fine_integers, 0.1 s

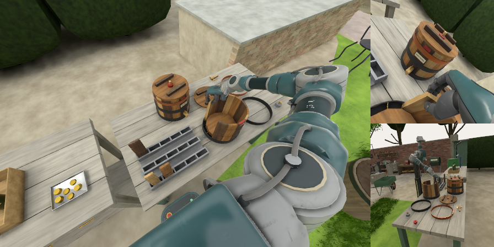R 507 -471 197, 1 1 -100, 93 37 2, 12, tips 16 32 125, 24 58 126, 7 59 126, -10 43 56, -22 42 51. Base. Head -31 58. Camera 112 -43 834, 45 -27 -85, -52 -85 0
50723,-47119,19716,17526,25986,242,1168,1612,3176,12462,2416,5829,12580,702,5859,12550,-970,4253,5601,-2224,4159,5057,0,0,0,-5479,10084

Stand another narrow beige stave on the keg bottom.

50731,-47105,20054,17525,25990,235,1646,1613,2828,12461,2414,6284,12580,703,6262,12549,-983,4193,5670,-2200,4161,5045,-2,-10,2,-5479,10084
